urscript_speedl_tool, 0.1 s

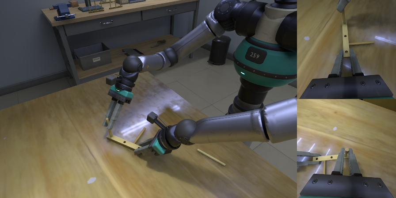R -161 469 461, -41 74 -53, -79 0 62, 13. L -49 534 405, -62 71 32, 46 0 89, 19. Camera 551, -2 61 79, 100 3 0

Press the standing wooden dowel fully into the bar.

speedl(in_tool([0.000, 0.000, 0.000, 0.00, 0.00, 0.00]), a=5) # right
rq_move(253) # right
speedl(in_tool([0.000, 0.000, 0.000, 0.00, 0.00, 0.00]), a=5) # left
rq_move(254) # left
